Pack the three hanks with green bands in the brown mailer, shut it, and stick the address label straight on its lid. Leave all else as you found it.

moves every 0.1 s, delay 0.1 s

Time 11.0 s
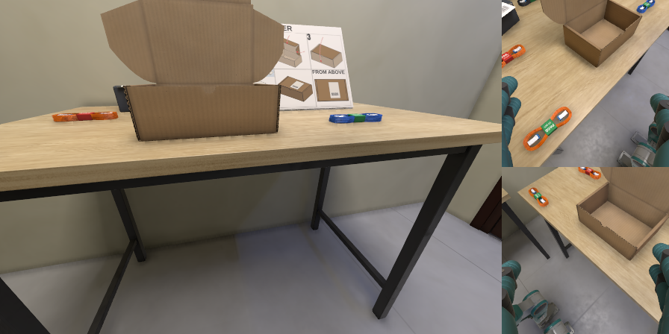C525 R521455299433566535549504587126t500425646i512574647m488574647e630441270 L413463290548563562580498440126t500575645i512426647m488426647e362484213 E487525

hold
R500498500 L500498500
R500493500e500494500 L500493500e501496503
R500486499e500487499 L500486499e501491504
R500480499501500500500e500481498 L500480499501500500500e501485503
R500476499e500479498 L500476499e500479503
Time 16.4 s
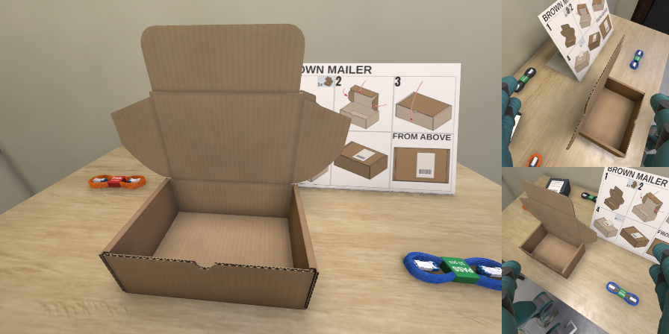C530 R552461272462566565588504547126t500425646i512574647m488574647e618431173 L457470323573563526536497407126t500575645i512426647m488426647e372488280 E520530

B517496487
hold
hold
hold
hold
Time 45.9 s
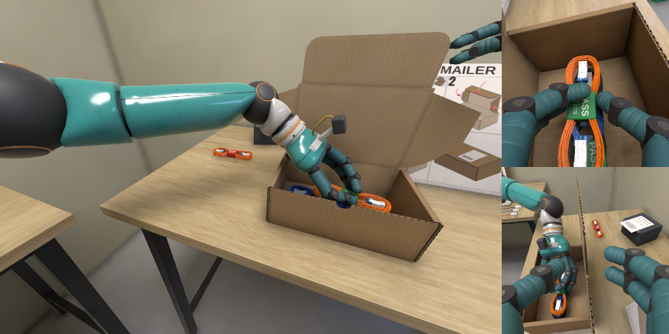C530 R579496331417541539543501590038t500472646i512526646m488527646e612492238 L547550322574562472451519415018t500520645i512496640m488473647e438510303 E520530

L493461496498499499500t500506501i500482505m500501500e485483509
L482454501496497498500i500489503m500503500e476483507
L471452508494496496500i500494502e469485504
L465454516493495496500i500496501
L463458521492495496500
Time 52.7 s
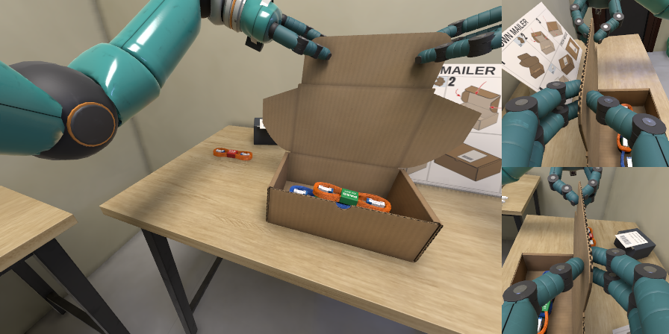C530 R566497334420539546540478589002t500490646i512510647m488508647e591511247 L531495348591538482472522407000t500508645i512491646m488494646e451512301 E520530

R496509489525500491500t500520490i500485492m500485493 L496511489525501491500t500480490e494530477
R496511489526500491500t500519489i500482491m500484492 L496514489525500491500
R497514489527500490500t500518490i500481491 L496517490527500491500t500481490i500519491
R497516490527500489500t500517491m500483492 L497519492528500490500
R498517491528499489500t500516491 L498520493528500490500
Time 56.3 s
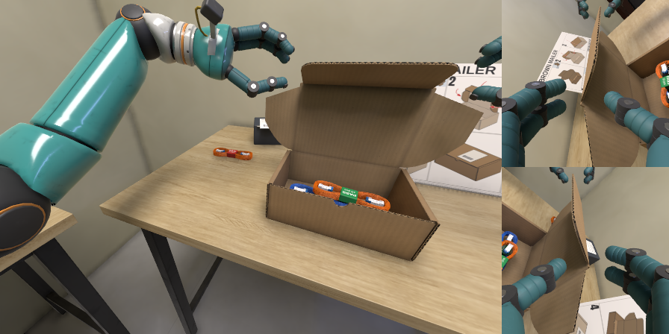C530 R581502320428522566532426559038t500472646i512527647m488527647e593528225 L512501348598522501484575436038t500528646i512473647m488473647e435528288 E520530

R528518509471507510500 L488517530472496512500
R520529507472508509500 L492529524473495513500
R514533505473509508500 L494533518475494513500
R511531503476509507500 L495531513478493512500
R508524502482507505500 L496525508484495510500
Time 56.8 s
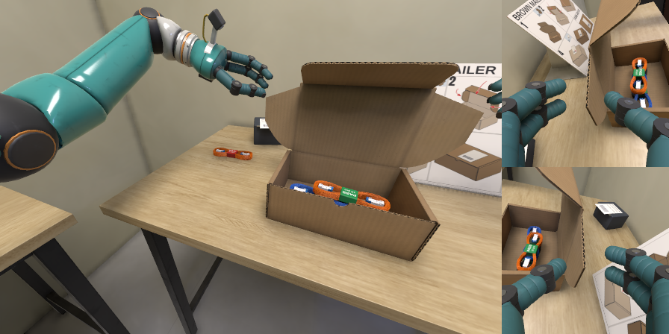C530 R594513323430542558551471581038t500472646i512527647m488527647e601518229 L505512361591541491478529407038t500528646i512473647m488473647e433515300 E520530

R505517501488505503500 L497518505490496507500
R502508500494503501500 L499509502495498504500
R500503500
hold
hold
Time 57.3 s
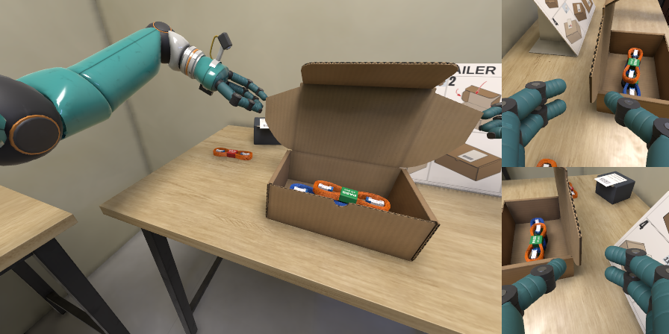C530 R597521323432549555558491581038t500472646i512527647m488527647e602516230 L504520364586549488481509402038t500528646i512473647m488473647e434512302 E520530

R493500503t500505500i500496500m500496500 L507501497t500495500i500505500m500504500
R486500506501500499500i500495500m500495500 L514501493501499500500m500505500
R482501508t500506500i500495500m500495500 L519501491t500495500i500506500
R481501508t500506500i500495500m500495500 L520500491t500495500i500506500m500505500e512507495
R482500508t500505500i500495500m500495500 L519500492t500495500i500506500m500505500
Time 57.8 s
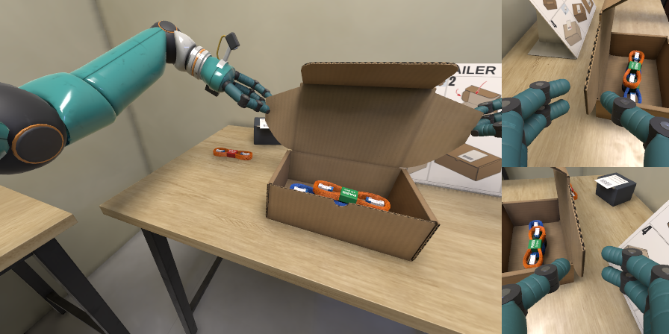C530 R592521326433549555558489580030t500477646i512523647m488523647e600518231 L509520361586549490482510402029t500523646i512477647m488477646e436514300 E520530

R485500506t500505500i500495500m500495500 L515500494t500495500i500506500m500505500
R491500503t500505500i500495500m500495500 L509500496t500495500i500506500m500505500
R497500501t500505500i500495500m500495500 Lt500495500i500506500m500505500
Rt500505500i500495500m500495500 Lt500495500i500506500m500505500
Rt500505500i500495500m500495500 Lt500495500i500506500m500505500
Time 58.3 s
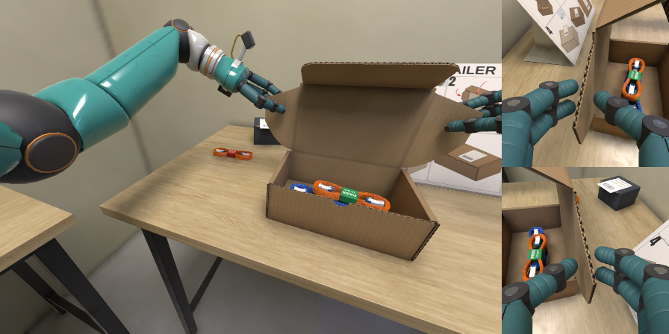C530 R585521328433549555558489580015t500484646i512517647m488517647e597519232 L516520358586549490482511402014t500516646i512486647m488484647e440516299 E520530

Rt500505500i500495500m500495500 Lt500495500i500506500m500505500
Rt500505500i500495500m500495500 Lt500495500i500506500m500505500
R498500497500504500500t500505500i500495500m500495500 L499500497500496500500t500495500i500505500m500505500
R497501494500509500500t500501500i500495500m500495500 L498501493500491500500t500497500i500501499m500505500
R495501492500512500500i500495500m500499500e490520483 L498502490500488500500t500500499i500501499m500505500
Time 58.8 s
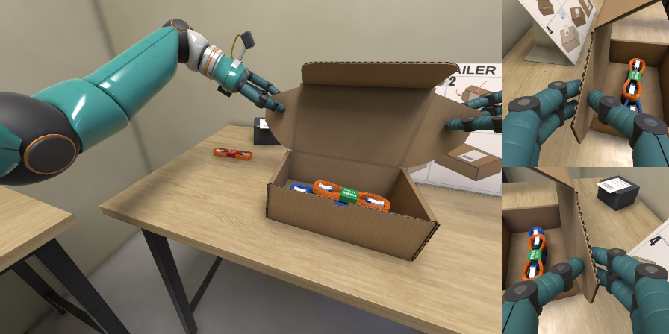C530 R585521328434549557560489579002t500491646i512510647m488510647e597520231 L515520358587549492484511402001t500510646i512492648m488490647e439517298 E520530

R493501491500514500500t500504498i500498499m500497498 L500502489500487500500t500496498i500505498m500503499
R491502491499515501500t500509496i500497498m500494497 L501502488500485500500t500492497i500508497m500506497
R489502492499516501500t500512495i500495497m500490496 L502501486499483500500t500489495i500510496m500509495
R488501493500518501500t500511495i500493497m500488495 L505501485499482500500i500510496m500511495
R485501494500519501500t500509496i500493497 L507501484499482500500t500491496m500512495
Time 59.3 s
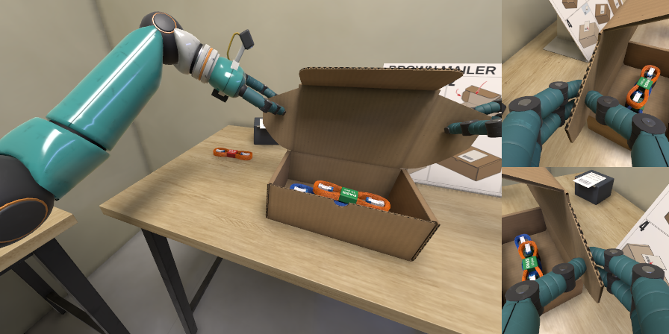C530 R582522324452550572579490560000t500493645i512508646m488511647e591531221 L514520353586549515511510401000t500507645i512493647m488490647e435529287 E520530

R483501496500519501500i500492497m500487495 L510501484499481499500t500492497
R481500498500518501500t500507497i500491496 L513501485499481499500t500493497i500512495m500512494
R481501500500518501500 L515501486499482499500e522514475
R483501502500517501500i500488495m500490496 L515502488499483499500i500513495m500509496
R485502503500516501500 L515502490499485500500m500507498
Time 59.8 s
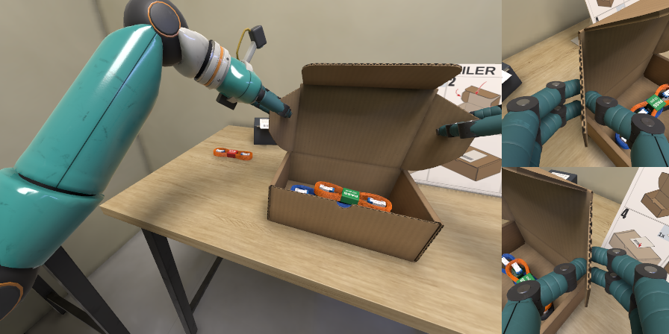C530 R576522321480549585595491528000t500494645i512511647m488508646e579540215 L517520347575549544546509412000t500507645i512490648m488493646e440538274 E520530

R486502504500514501500i500488495m500493497 L514501492499486500500
R487501505499511501500 L513501494500489500500
R489501505499507500500 L512501495500493500500
Rm500495498
hold
